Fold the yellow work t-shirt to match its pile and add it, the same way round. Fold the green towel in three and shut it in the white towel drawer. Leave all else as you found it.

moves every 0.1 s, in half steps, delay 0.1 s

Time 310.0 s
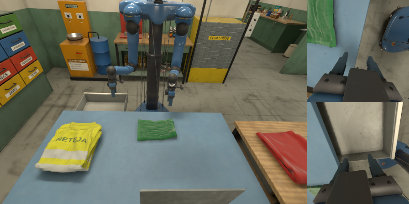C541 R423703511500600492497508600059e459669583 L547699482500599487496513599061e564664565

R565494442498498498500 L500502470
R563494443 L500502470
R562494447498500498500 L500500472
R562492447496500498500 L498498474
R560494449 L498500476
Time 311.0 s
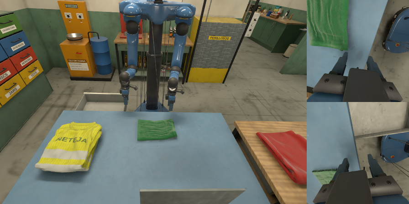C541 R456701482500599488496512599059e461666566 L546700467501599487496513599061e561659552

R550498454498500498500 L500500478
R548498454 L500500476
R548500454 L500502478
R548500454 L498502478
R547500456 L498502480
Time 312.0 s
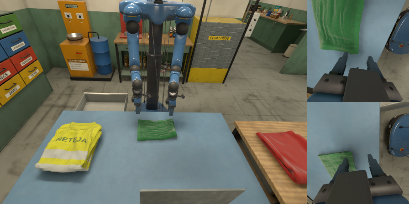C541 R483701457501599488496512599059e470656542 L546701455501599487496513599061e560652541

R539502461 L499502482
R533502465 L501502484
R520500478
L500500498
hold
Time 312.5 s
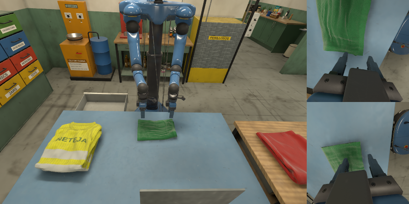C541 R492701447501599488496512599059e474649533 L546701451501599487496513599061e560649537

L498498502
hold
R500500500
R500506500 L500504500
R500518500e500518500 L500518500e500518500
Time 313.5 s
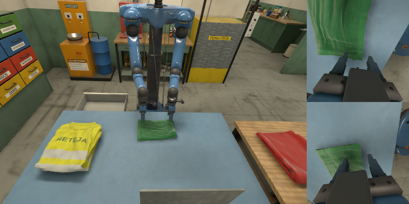C541 R492711447501599487496513599059e474657533 L546711451501599487496513599061e560658537

hold
hold
R500498502
hold
hold
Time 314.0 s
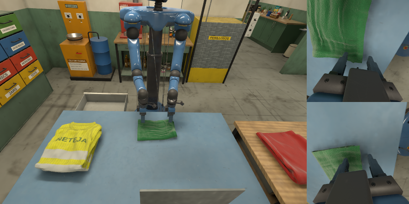C541 R492714448501599487496513599059e474661533 L546714451501599487496513599061e560662537

R500508494500500500505 L500508496500500500504
R499516490 L499516492
R499518488 L499518490
R501518488 L499516490500500502500
R501518488500500502500 L499516490
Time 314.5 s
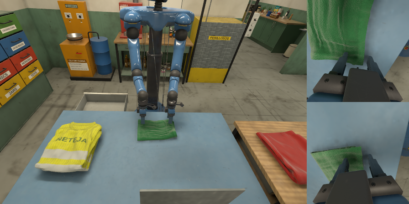C541 R492717446501599487496513599064e474660531 L546717449501599487496513599065e559661535

R499516490 L499516490
R500510494 L498510494
hold
hold
hold
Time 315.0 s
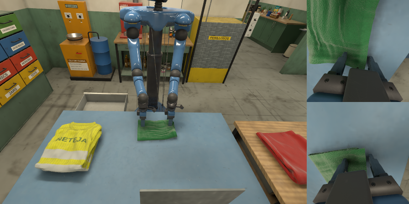C541 R492720443500599488496512599064e475658529 L545720447500599487496513599065e559659533

hold
L500502500
R500502500
L500502500
R500502500 L500502500
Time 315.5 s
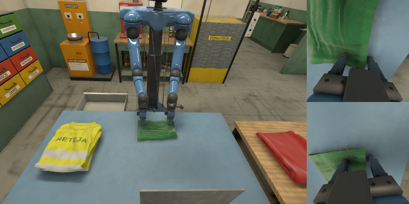C541 R492720443500599487496513599064e475658529 L545720447500599487496513599065e559659533

L500502500
R500502500 L500502500
R500504498 L500504500
hold
L500504500
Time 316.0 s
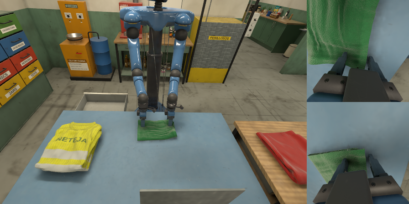C541 R492721443500599487496513599064e475658529 L545721447500599487496513599065e559659533

R500502500
R500504500
R500504500500500500492 L500504500500500500492
R500504496 L500504496
R501502494500500500484 L501504494500500500484
R501502492 L501504492
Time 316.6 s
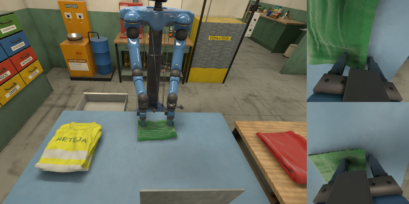C541 R492721443500599487496513599064e475658529 L545721447500599486496514599064e559659533

R499504492502500500490 L501504492502500500478
R499504492502500500490 L500504494
R500504494500500500490 L500506496502500500490
R500504494 L501506494500500500490
R500506494502500500490 L501506494502500500490
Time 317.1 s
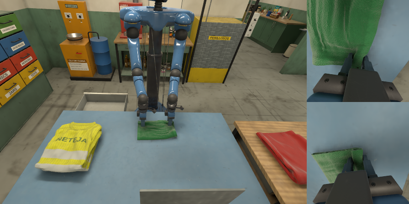C541 R492721441500599486496514599032e475656527 L545721445500599486496514599031e559657531

R499506492502500500490 L501506494502500500490
R500506494502500500490 L501508494502500500491
R499506492500500500490 L501508492
R500508494502500500492 L501508494502500500493
R499506492502500502493 L503506494502500500493
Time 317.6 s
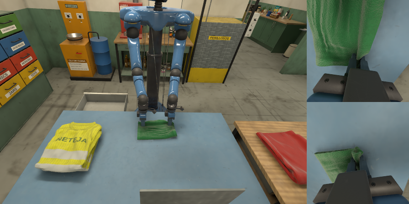C541 R492721439501599486496514599014e476654525 L545721443500599486496514599014e559655529

R497508492502500502495 L503510494502500500495
R497508492502500500495 L503510492502500500495
R497506492500500500495 L503508492
hold
L504508498
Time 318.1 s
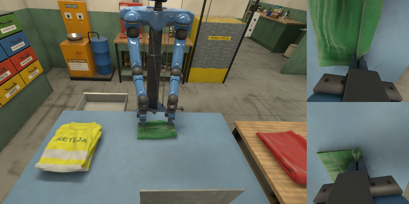C541 R492720438500599487496513599009e476651522 L545720441500599487496513599008e559652527

hold
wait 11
R498504498
R498498498 L502502500500500498500
R498492500 L502494502
R498484504498500500500 L502488504
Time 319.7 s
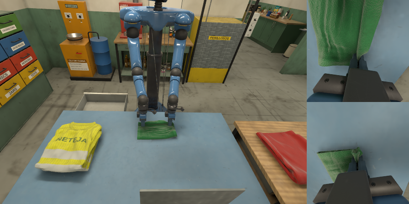C541 R492720437500599487496513599009e476651523 L545720441500599487496513599008e559653527

R499478506 L502482506498500500500
R501476508 L501478508
R501474508498502500500 L501476508498502498500
R499474510 L500472506
R499474510498500500500 L501472508498500500500
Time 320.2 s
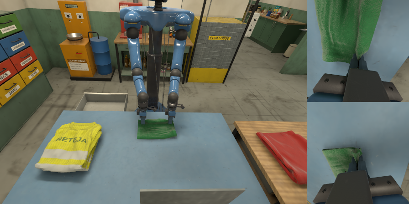C541 R492714439500599485496515599008e475656526 L546714442501599485497515599008e559656530

R501470510496500498500 L499472510496500500500
R501468512 L499470510496500498500
R499464514496500500500 L499464512496500498500
R499460516494500500500 L499462516496500500500
R499462518 L501460518496500500500
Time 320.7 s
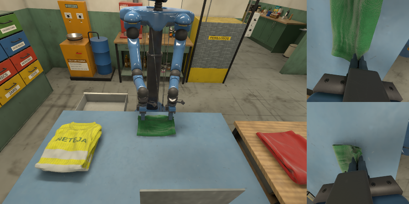C541 R492706442501598482496518598008e475659530 L545706445501598482497518598008e559659533

R499460516496500500500 L499460518496500500500
R499462518494500500500 L499464518494500499500
R499466518 L499464518
R500468520496500500500 L500466520496500500500
R500470522496500500500 L500470520496500500500
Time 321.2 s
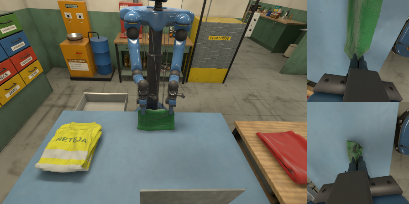C541 R492695447501598478496522598008e475662534 L545696450501598478497522597008e559662538

R498470522496500500500 L500472522496500500500
R498470522496502498500 L500472524
R498474526496502498500 L498474526496500500500
R498474526496500500500 L498474526496500498500
R498476528 L498476528496500498500
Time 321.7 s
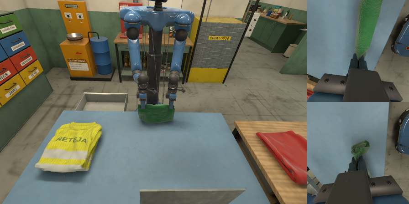C541 R492687453501597475497525597008e474665538 L545688456501597475496525597008e559665542

R500478526496500500500 L500478526
R499486516 L501486516
L500496506
hold
hold
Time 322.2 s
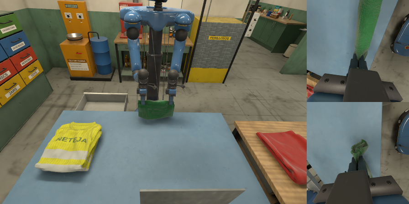C541 R491683459501596473496527596008e474667541 L545683462501596473497527596008e559667545

L500500500498500500500
L500498500
hold
hold
hold
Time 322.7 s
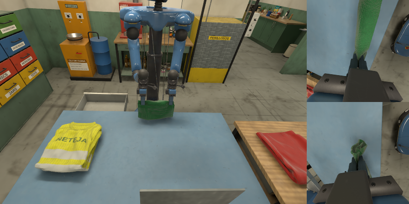C541 R491683458501596473496527596008e474667541 L545683462501596473497527596008e559667545

hold
hold
hold
hold
hold
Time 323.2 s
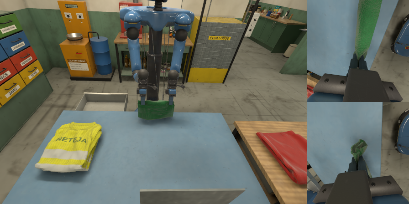C541 R491683458501596473496527596008e474667541 L545683461501596473497527596008e559667545

hold
hold
hold
hold
hold
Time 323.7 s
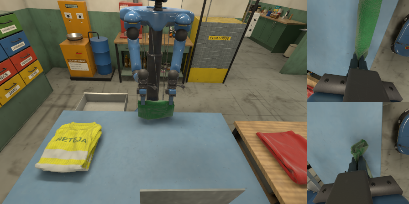C541 R491683458501596473496527596008e474667541 L545683461501596473497527596008e559667545

hold
hold
hold
hold
hold
